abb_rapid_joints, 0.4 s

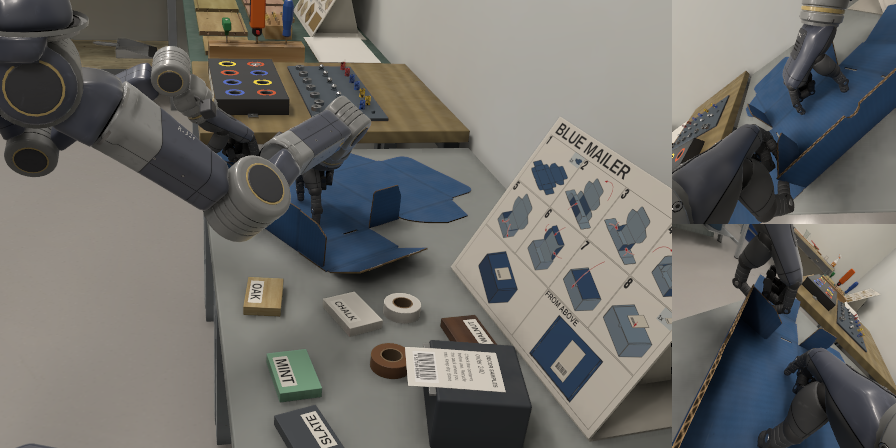R joints 17 57 -59 53 77 -66 -55, 591 -32 16, 2 3 -100, 26 97 3, 61, tips 17 -8 123, 14 91 127, 6 44 74, -10 41 66, -21 39 59. L joints 22 26 -50 102 5 -86 27, 500 90 45, -1 0 -100, -100 9 1, 11, tips 12 -26 106, 18 -60 107, 7 -44 74, -10 -40 65, -21 -39 59. Torso joints 552. Base. Camera -151 -1119 649, 53 71 -45, 82 -57 7
T_ROB_R: MoveAbsJ [16.8,57.1,-59.0,53.0,76.6,-66.2,-55.2], vmax, fine, tool0;
T_ROB_R: g_MoveTo 60.6;
T_ROB_R: Set_thumb [17.1,-8.3,122.9];
T_ROB_R: Set_index [14.3,90.9,126.6];
T_ROB_R: Set_middle [6.1,43.8,74.3];
T_ROB_R: Set_ring [-9.7,40.5,65.8];
T_ROB_R: Set_little [-21.5,39.1,59.3];
T_ROB_L: MoveAbsJ [21.9,26.1,-49.7,102.2,4.6,-85.6,26.7], vmax, fine, tool0;
T_ROB_L: g_MoveTo 10.8;
T_ROB_L: Set_thumb [11.6,-26.0,106.2];
T_ROB_L: Set_index [18.4,-60.1,106.5];
T_ROB_L: Set_middle [6.6,-43.7,73.6];
T_ROB_L: Set_ring [-9.7,-39.9,65.1];
T_ROB_L: Set_little [-21.4,-39.2,58.8];
Set_torso [551.7];
Set_base [0.0,0.0,0.0];

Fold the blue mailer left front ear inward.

T_ROB_R: MoveAbsJ [15.9,57.0,-59.7,51.6,76.1,-66.2,-55.2], vmax, fine, tool0;
T_ROB_R: g_MoveTo 61.9;
T_ROB_R: Set_thumb [19.4,-7.8,123.4];
T_ROB_R: Set_index [17.6,96.2,125.7];
T_ROB_R: Set_middle [6.1,43.8,73.9];
T_ROB_R: Set_ring [-9.8,39.8,65.7];
T_ROB_R: Set_little [-21.3,39.1,59.3];
T_ROB_L: MoveAbsJ [20.5,25.9,-50.2,102.5,3.6,-86.2,28.4], vmax, fine, tool0;
T_ROB_L: g_MoveTo 0.0;
T_ROB_L: Set_thumb [18.1,-40.7,102.4];
T_ROB_L: Set_index [19.4,-52.0,104.1];
T_ROB_L: Set_middle [6.7,-43.7,68.9];
T_ROB_L: Set_ring [-9.7,-39.9,60.8];
T_ROB_L: Set_little [-19.9,-39.3,54.7];
